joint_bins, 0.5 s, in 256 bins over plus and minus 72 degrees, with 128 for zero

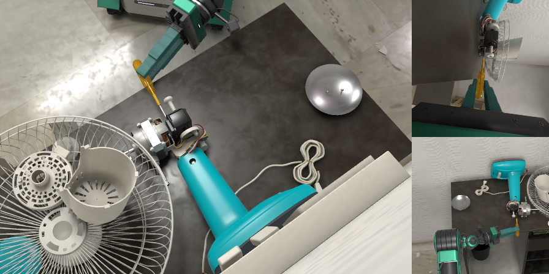R joints -45 60 -1 97 75 -11 -21, 969 162 31, 86 -48 -16, 11 -14 98, 19. Camera 1404 372 901, -34 -6 -94, -17 98 0

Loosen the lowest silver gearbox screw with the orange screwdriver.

132 117 130 136 113 130 127 0
